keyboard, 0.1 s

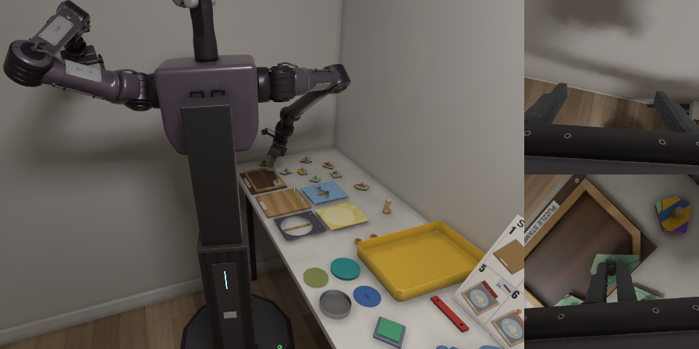R 11 785 1522, -32 94 14, 39 0 92, 10. L -674 290 1343, -18 83 53, 90 -8 44, 110. Base. Camera 1668, -2 48 88, 100 4 0

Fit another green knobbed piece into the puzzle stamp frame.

R> f5 q1 x10
